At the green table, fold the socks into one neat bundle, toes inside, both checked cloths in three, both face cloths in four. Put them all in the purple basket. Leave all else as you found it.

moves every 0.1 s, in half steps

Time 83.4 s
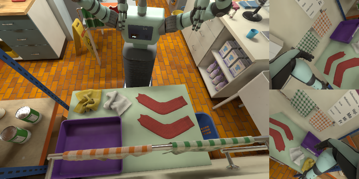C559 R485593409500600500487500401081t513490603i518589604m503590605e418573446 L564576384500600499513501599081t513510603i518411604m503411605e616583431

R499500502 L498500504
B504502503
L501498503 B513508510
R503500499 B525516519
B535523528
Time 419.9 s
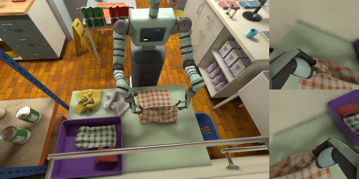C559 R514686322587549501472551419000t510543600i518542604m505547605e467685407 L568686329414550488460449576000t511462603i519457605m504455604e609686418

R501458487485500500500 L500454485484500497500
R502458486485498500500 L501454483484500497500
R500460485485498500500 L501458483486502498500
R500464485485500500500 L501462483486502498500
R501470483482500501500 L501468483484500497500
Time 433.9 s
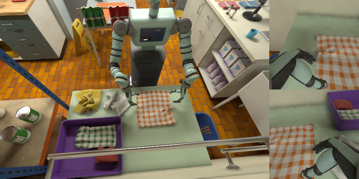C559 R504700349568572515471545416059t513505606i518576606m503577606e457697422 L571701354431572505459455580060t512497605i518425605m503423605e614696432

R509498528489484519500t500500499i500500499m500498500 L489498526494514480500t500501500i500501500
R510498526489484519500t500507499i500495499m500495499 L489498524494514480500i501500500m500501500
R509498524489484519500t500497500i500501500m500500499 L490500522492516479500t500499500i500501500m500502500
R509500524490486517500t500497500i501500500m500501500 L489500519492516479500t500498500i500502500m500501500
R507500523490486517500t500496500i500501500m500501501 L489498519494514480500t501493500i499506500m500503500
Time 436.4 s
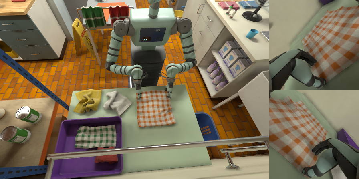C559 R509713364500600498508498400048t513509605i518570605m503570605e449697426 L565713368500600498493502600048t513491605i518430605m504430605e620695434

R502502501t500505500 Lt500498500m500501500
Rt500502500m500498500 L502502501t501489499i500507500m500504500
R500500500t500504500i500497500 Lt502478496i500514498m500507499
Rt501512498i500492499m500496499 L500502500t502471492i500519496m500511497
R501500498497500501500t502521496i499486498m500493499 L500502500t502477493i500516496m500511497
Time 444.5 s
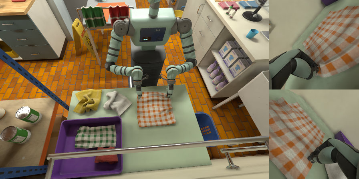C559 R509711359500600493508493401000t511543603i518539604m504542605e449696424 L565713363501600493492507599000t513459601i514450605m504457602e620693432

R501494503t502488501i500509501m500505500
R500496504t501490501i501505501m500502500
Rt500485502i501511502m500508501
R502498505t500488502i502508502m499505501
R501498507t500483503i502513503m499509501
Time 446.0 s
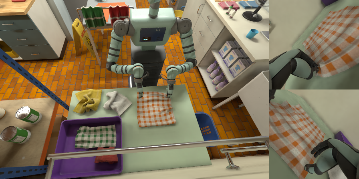C559 R511709364500600494508494400032t512517605i518562605m503562605e451697425 L565713363501600493492507599000t513459601i514450605m504457602e620693432

R500500504501500498500t500490500i500509500m500510500
R500508504i500509500
R499516502
R499514502
R499510502
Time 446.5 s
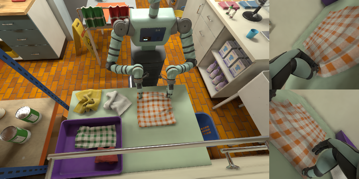C559 R511712364501600495508494400051t512508605i518571605m503572605e450698427 L565713363501600493492507599000t513459601i514450605m504457602e620693432

R500508500
R500506500t500501500i500499500m500498500
Rt501506500i500497500
Rt501503500i500498500 L499500502
Rt501505500i500498500
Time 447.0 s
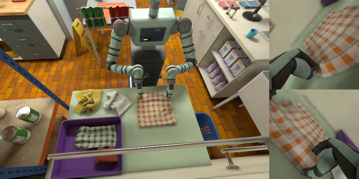C559 R511713364501600495508495400049t512508604i518569605m503570605e450698427 L565713363501600493492507599000t513459601i514450605m504457602e620693432

R500504500t501511499i500494499m500497499
R501504498497500501500t500501500i500499500m500499500
Rt501509500i500495500m500496500
R501504498t500501500i500499500m500499500
Rt500504500i500496500m500495500
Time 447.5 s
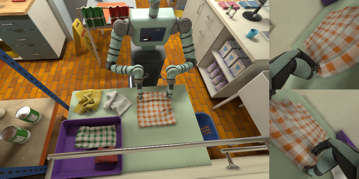C559 R511713364500600495508495400040t512513604i518564605m503567605e450698426 L565713363501600493492507599000t513459601i514450605m504457602e620693432

R499504497i500498500m500499500
R499504497t501510499i500494499m500497500
R499504497t500504500i500498500m500497500
R499504497t501504500i500497500m500498500
R499502497t501512498i500492499m500495499
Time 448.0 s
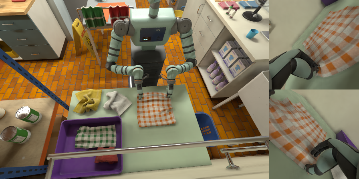C559 R511713363500600494508494400030t513518604i518560605m503563605e450697426 L565713363501600493492507599000t513459601i514450605m504457602e620694432

R500502496496500498500t500502500i500497500m500496500
Rt500501501m500496501
R500502500t500499502i500500501m500497501
R501502498t500499501m500499500
Rt501511497i500491498m500496498
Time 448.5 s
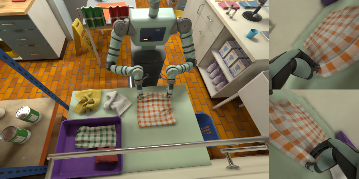C559 R511713362501600493508493401021t513523604i518555605m504558605e449697426 L565713363501600493492507599000t513459601i514450605m504457602e620694432

R501504498t502522492i499484495m500492497
R499504497t503525490i499483494m500491497
R501500498m500493498
R500498500i500489496m500494499
R501500498497500501500t502515493i500488495
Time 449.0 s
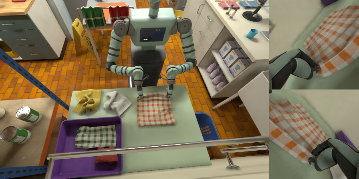C559 R511714361501600493508493401000t514536601i518547603m503550603e449697425 L565713363501600493492507599000t513459601i514450605m504457602e620694432

R501500498t502516493i499487495m500495499
R501500498t501517492i499486494m500495498
Ri499485494m501494498
R500500500t502518491
R500500500m501494498
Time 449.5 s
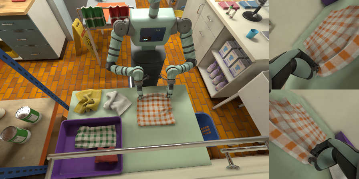C559 R511714360501600492508492401000t514536601i520546604m504548603e450697425 L565713363501600493492507599000t513459601i514450605m504457602e620694432

Rt502519491i496486493m500494498
Ri496485493
Rm500494498
hold
Rt502519491m500493498
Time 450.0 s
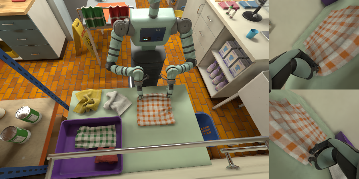C559 R511714360501600492508492401000t514538601i523544604m504547604e450697425 L565713363501600493492507599000t513459601i514450605m504457602e620694432

Ri493487494m500493497
hold
Rt502519490m500493497
R498496499 L500496500
R499482497i492487494 L502482496
R499466493e506488481 L500464491
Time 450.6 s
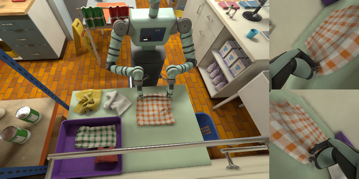C559 R511712359501600492508492401000t513539601i524543604m503547604e450696424 L566711362501600493492507599000t513459601i514450605m504457602e620693431

R500458489502500501500e509486475 L499460488
R499460487m501492497e512488477 L499460487
R499464487i493487493e512488479 L501464487502500501500
R500468485503502499500 L500466485
R500474485i494485492 L499472482
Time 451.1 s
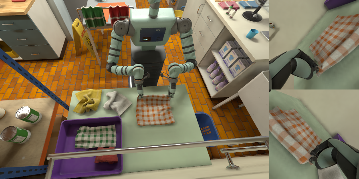C559 R511702355501600494507494400000t510539601i517545605m502547605e453693418 L565701358500600494492506600000t513459601i514450605m504457602e617690426

R501478483i499482492 L500476480
R499480482502500501500 L500480480502500501500
R500482480t505519490 L501482478503500499500
R501486478502500501500m501491495 L500486476503500499500
R498486475502500501500 L501486474502500501500
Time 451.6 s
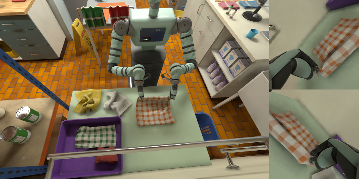C559 R511697350500600496507496400000t510539602i519544605m503547605e456689413 L565696352500600497492503600000t513459601i514450605m504457602e614686420

R499488473503500499500 L501486472502500501500
R501490474503500499500 L500490471504500502500
R501494474502500501500 L500492470
R499496473502500501500 L500494470503500499500
R499498473503500499500 L500498471
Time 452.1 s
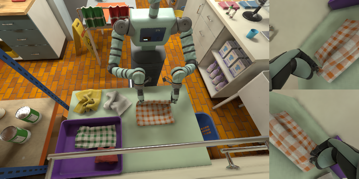C559 R511695342500600499507499400000t510539602i519544605m502547605e458685408 L566694343500600500492500600000t513459601i514450605m504457603e612680414

R499500473 L501500472500500500500
R501504474502500501500 L501504472502500501500
R500508476 L501506472
R500508476500500500500 L501510472
R501510474500500500500 L499512473500500500500
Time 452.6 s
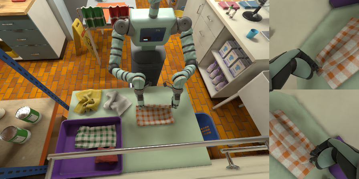C559 R511697334500600501507501400000t510539602i519544605m502547605e460681405 L566695334500600502492498600000t513459601i514450605m504457603e609676411

R499512478502500501500 L500512476502500501500
R498512479 L502512477
R499512482 L500514480
R501514483 L501516483
R500516485 L501518483
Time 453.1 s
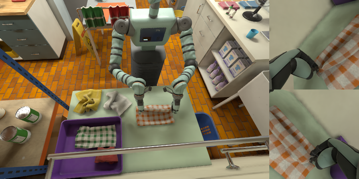C559 R511701327499600503507503400000t510539602i519544605m502547605e462679403 L566700328500600503492497600000t513459601i514450605m504457603e606674408

R499520487 L501522483
R499522487501500498500 L499526487
R501524487 L499526488
R500526489 L500528489
R499524493 L502528490
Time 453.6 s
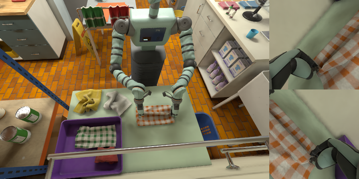C559 R511707323500600503507503400000t510539602i519544605m502547605e463679402 L566707323500600503493497600000t513459601i514450605m504457603e603673408

R499514497 L500516496
hold
hold
hold
R499498502497500501500
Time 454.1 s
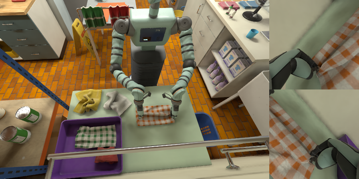C559 R510709323500600503507503400000t510539602i519544605m502547605e464679402 L566710322500600503493497600000t513459601i514450605m504457603e603674408

R501498503496500500500t504514494i497488494m501494497 L501498503496500500500t502490495i503515494m500501499
R501498503494500499500t503500500i498498498m501499499 L501498503494500499500t501503501i503507498m500497502
R498498504494500499500t503492503i500504500m501502500 L500498504494500499500t500512503i502500500m500493502
R498498504494500499500t504486503i502508500m501506500 L500498504496500500500t498516504i501496500m500491502
R500498504t504489503i501505501m501503500 L500496504496500500500t498514503i501497500m500494501
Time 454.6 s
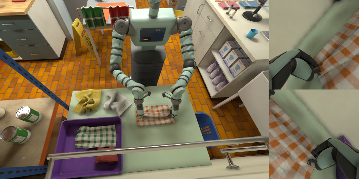C559 R510709323500600498507498400008t512530604i518550605m503551605e462680404 L566709323500600498493502600009t513471604i518449605m504449605e604675409

R500496504496500500500t501490501i500508500m500506500 L500496504494500499500t499510502i500494501m500494501
R500496504494500499500t500497500i500502500m500502500 L498498504494500499500t500503500i500497500m500498500
R500496504494500499500t499495500i500505500m500506500 L498498504496500500500t500504500i500495500m500495500
R500496504494500499500t500499500i500501500m500502500 L500496504496500500500t500500499i500499500m500499500
R499496506494500499500t500495500i500506500m500506500 L499496506492500499500t500505500i500495500m500495500e511500505
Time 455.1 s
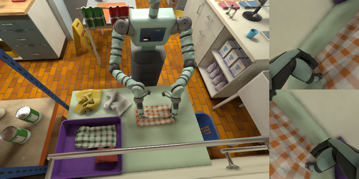C559 R510708323501600492507492401021t513523605i518556605m503556605e461682405 L566709323500600493493507599021t512477604i518444605m504444605e606677410

R501496507492500499500t500499500i500502500m500501500 L499496506492500499500t500502500i500498500m500498500e513502506
R502494505490500498500t500494500i500506500m500506500 L499494506492500499500t500506500i500494500m500494500
R500496504491500500500t500498500i500501500m500501500 L497496507491500500500t500502500i500498500m500498500
R501494507491500500500t500493500i500506500m500506500 L497494507491500500500t500506500i500494500m500495500
R503494508492500499500t500499500i500501500m500501500 L497494507492500499500t500502500i500498500m500498500
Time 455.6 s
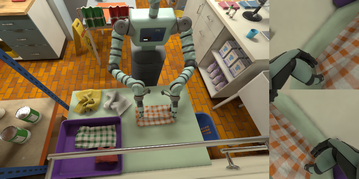C559 R511707325501599484507484402033t513517605i518562605m503562605e459684407 L565707324501599484492516598033t512483604i518438605m504438605e609678412

R503492508492500499500t500494500i500506500m500506500 L497492507490500498500t500506500i500494500m500494500
R501494507491500500500t500499500i500501500m500501500 L496492509489500500500t500502500i500499500m500498500
R503494508489500500500t500493500i500506500m500506500 L496494509491500500500t501506500i500494500m500494500
R505492509490500498500t500498500i500501500m500501500 L495492507492500499500t501502500i500498500m500499500
R505490509492500499500t500493500i500506500m500506500 L494492508492500499500t500506500i500494500m500494500
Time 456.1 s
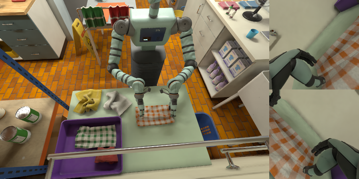C559 R512705326502597475507475403042t512512605i518567606m503567605e457686410 L564705326502597475493525597044t513489604i518432605m504432605e610681414

R503492508491500500500i500505500 L496494509491500500500m500496500
L498494505t500504500
R501498503
Rm500501500
hold
L500500500
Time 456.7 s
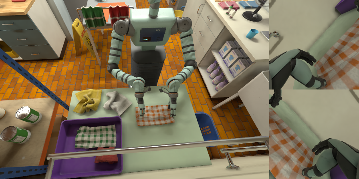C559 R512704326502596472507472404052t512507605i518571606m503571605e457687411 L563705326502596473492528596052t513493605i518429605m504429605e610682415

R501502498496500498500 L499502493496500498500
R502506495492500499500 L498506484492500499500
R503508493491500500500 L498508484489500500500
R502508495491498500500 L499508488491500500500
R502510496e494498499 L499510493
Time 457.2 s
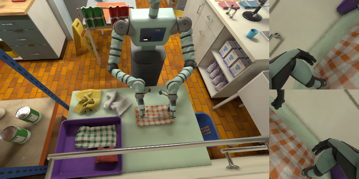C559 R513706324503594466508466406052t512507605i518571606m503571605e456688411 L563707322502594466493534594052t513493604i518429605m504429605e609682415

R501514498498500499500e498496499 L500514496498500499500
R501512498e503500499 L499512497
R499510497e503500499 L501510498
R500506496 L500506496
R501500492 L501500494
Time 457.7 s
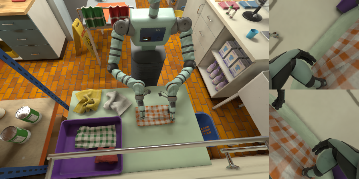C559 R513709323503594466507465406052t512507605i518571606m503571605e456687411 L563709321503594466493534594052t513493604i518429605m504429605e608682415

R501498492 L501498492
R502498490 L500498489
R501498487 L501498487
R499498487 L502498486
R501498487 L502498486
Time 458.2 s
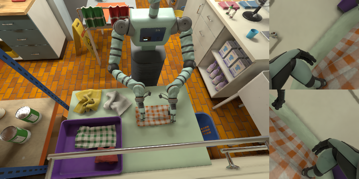C559 R513709319503594466507466406052t512507605i518571606m503571605e458686409 L563709317503594466493534594052t513493604i518429605m504429605e607680412

R502498486 L502498486
R500498485 L502498486
R500498485 L502498486
R500498485 L499498487
R503498484 L501498487
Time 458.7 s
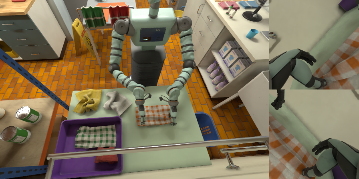C559 R514709314503594466507466406052t512507605i518571606m503571605e460683406 L563709312503594466493534594052t513493604i518429605m504429605e604677410

R502498481 L502498486
R503498479 L503498484
R503498479 L503496484
R501496478 L500496485
R501496478 L499496487
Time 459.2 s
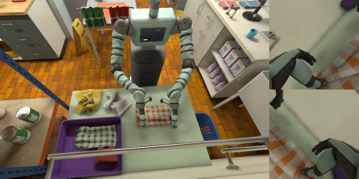C559 R514709308503594466507466406052t512507605i518571606m503571605e464680403 L564709307503594466493534594052t513493604i518429605m504429605e601673407

R502496481 L501496487
R501496483 L503496488
R502496486 L502494490
R501496492 L501494494
R500494496 L501496498
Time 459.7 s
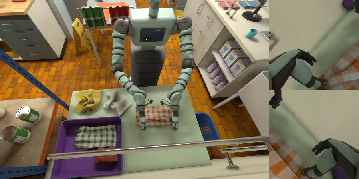C559 R515708303503594466507466406052t512507605i518571606m503571605e467676400 L564708304503594466493534594052t513493604i518429605m504429605e599671405

R501490498 L499490502
R501486503 L498484504
R499478506 L500480504
R499474506 L499474506
R499470508e489490495 L500470509e516492498
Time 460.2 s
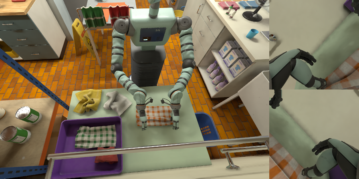C559 R515703304503594466507465406052t512507605i518571606m503571605e466675400 L564703305503594466493534594052t513493604i518429605m504429605e600670405

R498468510 L500470511
R499480508 L499480508
hold
hold
hold
R509498519498492499500 L485498515497508501500
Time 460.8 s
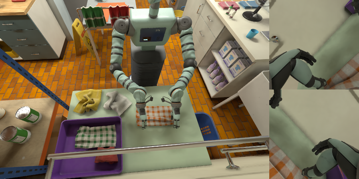C559 R514700305503594466507465406052t512507605i518571606m503571605e464674399 L564700306503594466493534594052t513493604i518429605m504429605e602669405

R515498535496486498500 L470498528496516500500
R513498539496482498500 L467500529496518500500
R512500538496482498500 L470500528496518500500
R513500534495482498500 L473502527495518502500
R512500532496482498500 L474500524495518502500
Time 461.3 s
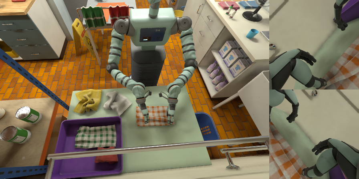C559 R518700314510592463521461410052t512507605i518571606m503571605e457679404 L556700313496592462508539592052t513493604i518429605m504429605e606674409

R513502530496482498500 L475500522497518501500
R511500525496482498500 L478500519497518501500
R508500521496482498500 L482500516496518500500
R507500518496482500500 L485500515495518502500
R508500517496482498500 L488502512497518503500
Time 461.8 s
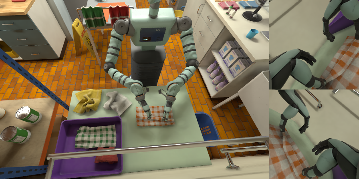C559 R522700320517591461536458417052t512507605i518571606m503571605e451680406 L550700317489591459523542588052t513493604i518429605m504429605e610675410

R505500513496482498500 L491502509497518501500
R505508509496488498500 L492508508
R506516507 L492516508
R506524507 L493524506
R505530504 L496530505
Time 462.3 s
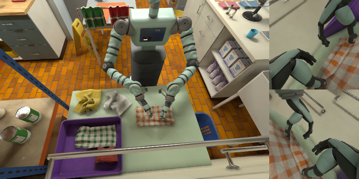C559 R523704323521590461543456421052t512507605i518571606m503571605e449681408 L547704319486590459530543585052t513493604i518429605m504429605e611676411

R505526504 L496526505
R503520503 L498518504498502499500
R501510498 L500510500
R501502494 L500502496
R501498487 L500498489e495488491
